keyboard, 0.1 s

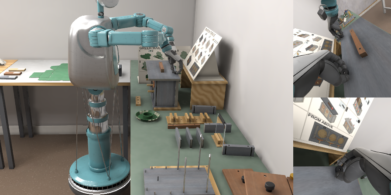R 191 562 1919, 1 100 0, 80 0 -60, 19, tips 15 30 125, 24 64 125, 6 64 125. L 179 562 2163, 1 100 2, -39 -1 92, 18, tips 17 -29 124, 25 -61 125, 5 -63 125. Base. Camera 788, 1 36 93, 100 -2 0

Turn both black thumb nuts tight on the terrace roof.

R> f1 e11 x15 L> a1 w1 e11 x15
